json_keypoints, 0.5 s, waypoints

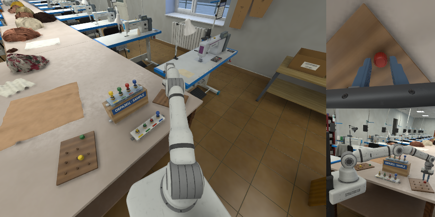R 739 -332 45, 0 0 -100, 4 -100 0, 32. Base. Camera -5 113 730, 61 -32 -73, -46 -89 0
{"arm": {"points": [739.2, -331.7, 164.7, 737.8, -305.6, 44.7, 739.9, -357.8, 44.7]}, "base": [0.0, 0.0, 0.000]}

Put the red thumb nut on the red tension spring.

{"arm": {"points": [738.7, -332.1, 143.0, 737.2, -306.0, 23.0, 739.3, -358.2, 23.0]}, "base": [0.2, 0.0, 0.000]}
